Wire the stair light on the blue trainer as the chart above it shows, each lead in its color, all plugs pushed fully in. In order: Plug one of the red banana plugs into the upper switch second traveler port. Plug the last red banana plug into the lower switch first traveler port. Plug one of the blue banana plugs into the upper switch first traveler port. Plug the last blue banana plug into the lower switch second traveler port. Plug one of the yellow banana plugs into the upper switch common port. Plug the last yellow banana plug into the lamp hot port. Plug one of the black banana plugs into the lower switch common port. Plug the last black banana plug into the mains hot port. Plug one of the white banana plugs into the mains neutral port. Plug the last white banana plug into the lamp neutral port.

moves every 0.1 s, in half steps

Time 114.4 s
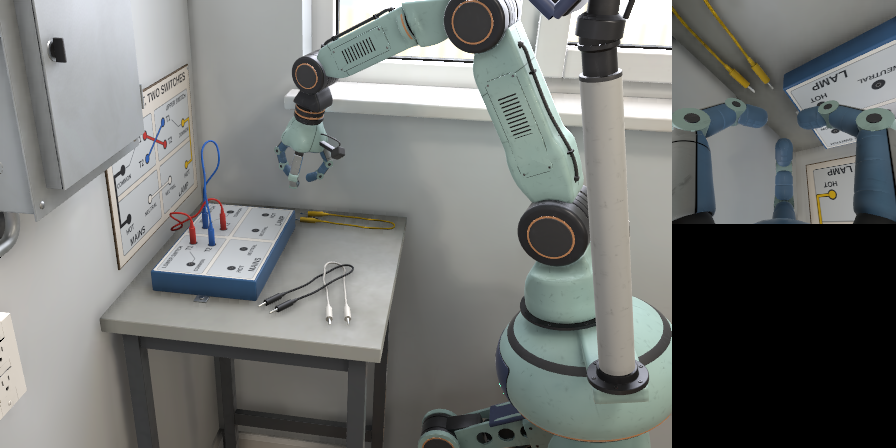C525 R484635600486597519408494461030t500475633i519511633m481511633e561541544

R516528527506444461500t500501498i493496497m507496497
R514532526502444463500t500501499i498499499m502499499
R510534521500450469500t500506498i495497497m505497497
R509536515501458477500t500501501i501501501m498501501
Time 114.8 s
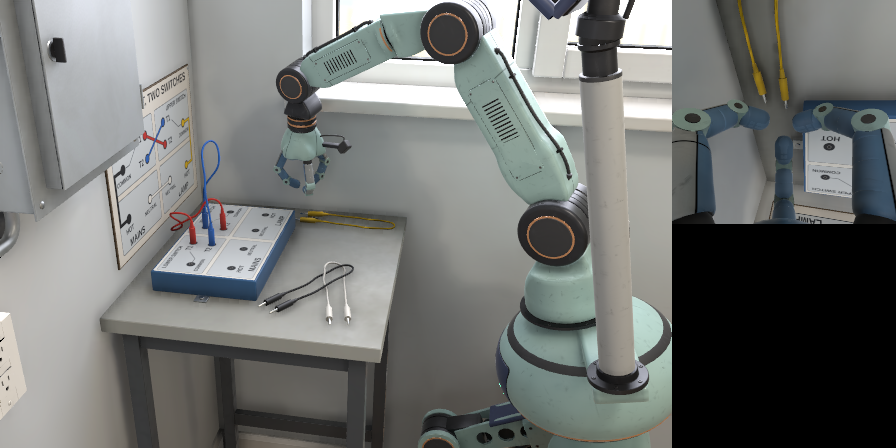C525 R487642605504598518432516428021t500478631i515508630m485508631e553547549

R506536509500474488500t500502501i503502501m497502501
R503534507500490496500i504502502
R502528504
R500518500m499501501
